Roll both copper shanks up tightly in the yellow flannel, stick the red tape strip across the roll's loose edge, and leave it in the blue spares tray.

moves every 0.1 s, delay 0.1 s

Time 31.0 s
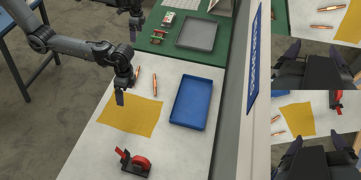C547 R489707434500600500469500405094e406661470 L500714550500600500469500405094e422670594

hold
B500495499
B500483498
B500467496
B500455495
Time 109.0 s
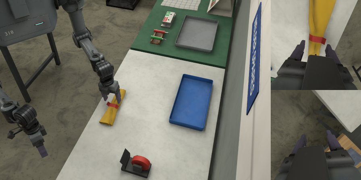C547 R393768404511598482551479417067e321729473 L469769481513599495407513533069e423727564

L502500505e498500503 B500500493
L501500504500499500500e498500502 B500500494
L501500503e499499502 B500500495
L501500503e499499502 B500500497
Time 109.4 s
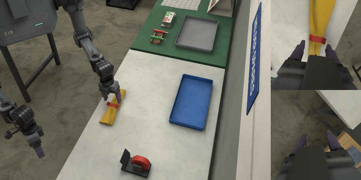C547 R391768403510598482550479416067e321730473 L469769481512599495407513534069e423727564

L501500502500499500500e499500501 B500500498
hold
hold
hold
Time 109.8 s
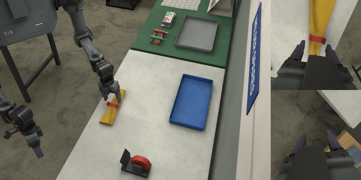C547 R390768403510598482549479415067e320730474 L469769481512599495407513533069e423727564

L502502499501500502496
L503505499502500505500
L503510497503500507500
L503514497503500507500
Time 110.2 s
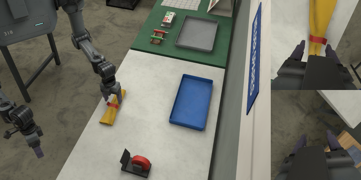C547 R390768403510598482549479415067e320730474 L470771481507600497406508534068e421727560

L503517499502500505500
L501517500501500503500
L500515500
L500512500
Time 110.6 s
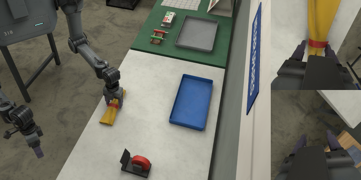C547 R390768403510598482549479415067e320730474 L471779480500600500406500534065e417729553

L500508501
L500505500500500500500
hold
hold
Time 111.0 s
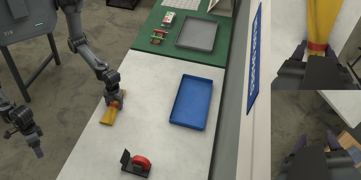C547 R390768403510598482549479415067e320730474 L471781480500600500406500534065e417729553

L500500500500500500497
hold
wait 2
L500500500500500500497
hold
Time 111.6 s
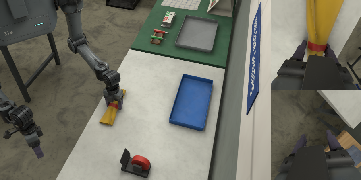C547 R390768403510598482549479415067e320730474 L471781480500600500406500534059e417729553

L500500500500500500497
hold
L501500500500500500497
hold
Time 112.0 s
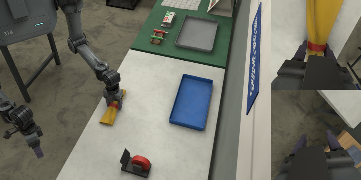C547 R390768403510598482549479415067e320730474 L471781480500600500406500534053e417729553

L501500500500500500497
hold
L500500500500500500497
hold
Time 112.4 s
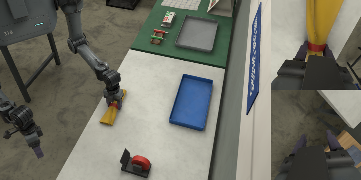C547 R390768403510598482549479415067e320730474 L471781480500600500406500534050e417729553

L500500500500500500497
hold
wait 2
L500499500
L500496500
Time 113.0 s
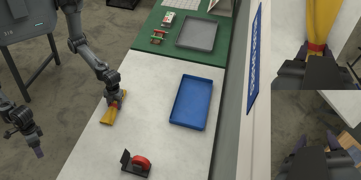C547 R390768403510598482549479415067e320730474 L471781480500600500406500534049e417729552

L500493500
L500494500500500500497
L500497499500500500497
L501500499
